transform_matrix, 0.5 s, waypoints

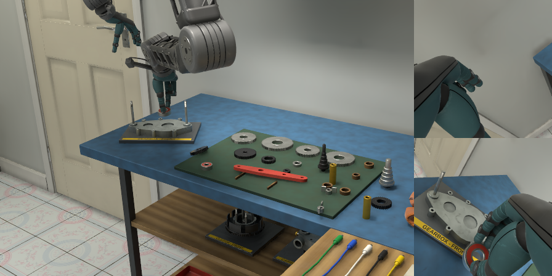R 145 -9 938, -1 -1 -100, 65 76 -2, 25, tips 14 26 124, 24 65 126, 6 66 125, -10 43 56. L 299 491 1012, 1 1 -100, -99 -17 -1, 96, tips 15 12 123, 21 -106 124, 4 -106 125, -13 -107 122. Base. Camera -648 -1366 1473, 53 76 -38, 81 -59 -5
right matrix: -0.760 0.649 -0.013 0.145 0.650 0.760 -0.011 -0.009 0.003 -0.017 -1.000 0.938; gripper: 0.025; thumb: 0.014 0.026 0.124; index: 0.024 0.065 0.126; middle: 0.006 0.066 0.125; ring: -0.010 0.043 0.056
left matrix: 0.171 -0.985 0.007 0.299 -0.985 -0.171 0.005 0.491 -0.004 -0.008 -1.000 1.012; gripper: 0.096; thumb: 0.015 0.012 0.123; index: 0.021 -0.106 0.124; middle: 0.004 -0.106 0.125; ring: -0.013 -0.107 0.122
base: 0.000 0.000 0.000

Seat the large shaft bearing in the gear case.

right matrix: -0.726 0.688 -0.016 0.204 0.688 0.726 -0.012 0.081 0.003 -0.019 -1.000 0.947; gripper: 0.010; thumb: 0.016 0.045 0.119; index: 0.022 0.055 0.123; middle: 0.006 0.058 0.122; ring: -0.010 0.042 0.057
left matrix: 0.171 -0.985 0.007 0.299 -0.985 -0.171 0.004 0.490 -0.003 -0.008 -1.000 1.012
